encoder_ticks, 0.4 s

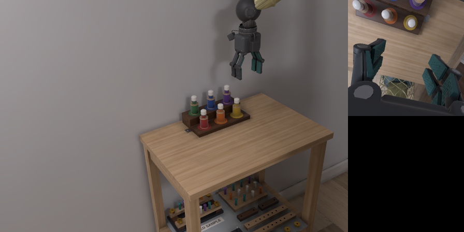R joints 137 20 37 102 -45 -58 61, 732 -80 235, 0 0 -100, -23 -97 0, 80. Torso joints 623. Base. Camera -37 897 776, 68 -54 -50, -66 -75 -8
3611,2272,2474,3210,1530,1385,2744,80,623,0,0,2048

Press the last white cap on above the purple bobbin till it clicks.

done
